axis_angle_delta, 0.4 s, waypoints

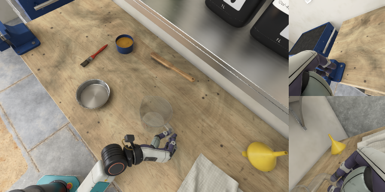R 296 -702 1000, 77 -53 -34, -56 -83 1, 5, tips 15 38 122, 20 58 122, 2 57 123, -13 54 120, -28 55 107. L 504 -45 1179, 0 0 -100, -100 0 0, 93, tips 15 10 122, 21 -103 119, 4 -105 123, -13 -106 119, -28 -102 98. Camera 167 -588 1587, 44 -1 -90, 4 -100 3

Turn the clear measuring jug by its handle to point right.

right position: 0.0 0.0 0.0; rotation: 0.59 -0.81 0.00 0.2; gripper: 0.9; thumb: 0.0 -0.2 0.0; index: 0.0 0.3 0.0; middle: 0.0 0.2 -0.1; ring: 0.0 0.3 0.0; little: 0.0 0.2 0.0
left position: 0.0 0.0 0.0; rotation: -0.58 -0.81 -0.05 0.1
